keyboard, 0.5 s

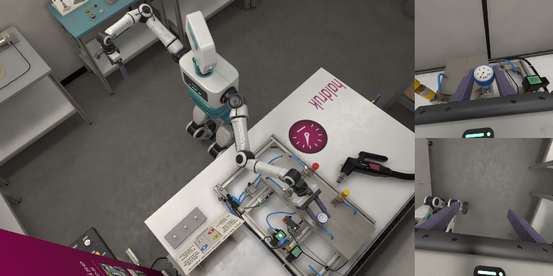R -621 1478 1201, 0 100 0, -67 0 74, 128. L 454 1496 290, 56 51 -65, -75 0 -66, 49. Base. Camera 1740, -5 90 44, 100 6 0

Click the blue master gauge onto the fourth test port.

L> r12 w1 x10
